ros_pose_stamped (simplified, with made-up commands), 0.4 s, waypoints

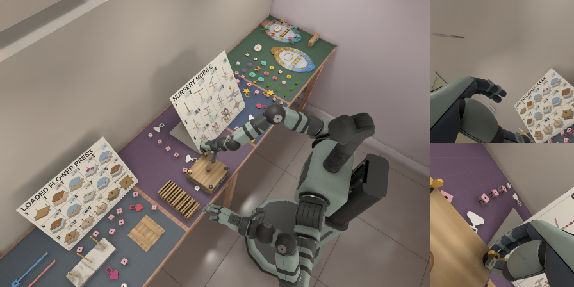R 609 -24 80, 0 -3 -100, 97 -26 0, 8, tips 14 28 105, 20 48 105, 5 49 105, -8 35 50. L 421 369 386, 71 0 -71, -71 -1 -71, 63, tips 12 -1 105, 20 -77 105, 5 -77 106, -8 -34 55. Base. Camera 324 703 1407, 17 -51 -84, -93 -37 4
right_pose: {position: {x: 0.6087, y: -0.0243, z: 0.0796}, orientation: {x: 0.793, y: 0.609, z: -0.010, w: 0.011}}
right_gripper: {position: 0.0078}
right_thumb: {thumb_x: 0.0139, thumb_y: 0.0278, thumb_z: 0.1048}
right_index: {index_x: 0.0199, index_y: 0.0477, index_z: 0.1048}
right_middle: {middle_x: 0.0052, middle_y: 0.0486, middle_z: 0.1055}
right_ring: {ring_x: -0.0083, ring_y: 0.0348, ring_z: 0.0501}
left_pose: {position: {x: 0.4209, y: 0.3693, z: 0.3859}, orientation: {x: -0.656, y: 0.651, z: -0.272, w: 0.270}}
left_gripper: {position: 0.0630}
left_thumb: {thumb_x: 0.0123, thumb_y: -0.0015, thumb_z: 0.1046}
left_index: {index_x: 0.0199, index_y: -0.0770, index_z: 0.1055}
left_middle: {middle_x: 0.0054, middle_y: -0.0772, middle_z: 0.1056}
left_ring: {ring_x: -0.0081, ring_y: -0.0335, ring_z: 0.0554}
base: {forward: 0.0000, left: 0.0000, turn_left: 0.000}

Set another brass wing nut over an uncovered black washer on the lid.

right_pose: {position: {x: 0.6085, y: -0.0242, z: 0.0786}, orientation: {x: 0.792, y: 0.610, z: -0.011, w: 0.011}}
right_gripper: {position: 0.0169}
right_thumb: {thumb_x: 0.0139, thumb_y: 0.0227, thumb_z: 0.1052}
right_index: {index_x: 0.0201, index_y: 0.0536, index_z: 0.1050}
right_middle: {middle_x: 0.0052, middle_y: 0.0552, middle_z: 0.1056}
right_ring: {ring_x: -0.0083, ring_y: 0.0348, ring_z: 0.0504}
left_pose: {position: {x: 0.4211, y: 0.3697, z: 0.3858}, orientation: {x: -0.655, y: 0.651, z: -0.272, w: 0.271}}
left_gripper: {position: 0.0633}
left_thumb: {thumb_x: 0.0125, thumb_y: -0.0013, thumb_z: 0.1046}
left_index: {index_x: 0.0199, index_y: -0.0765, index_z: 0.1054}
left_middle: {middle_x: 0.0054, middle_y: -0.0774, middle_z: 0.1056}
left_ring: {ring_x: -0.0081, ring_y: -0.0335, ring_z: 0.0555}
base: {forward: 0.0000, left: 0.0002, turn_left: 0.000}
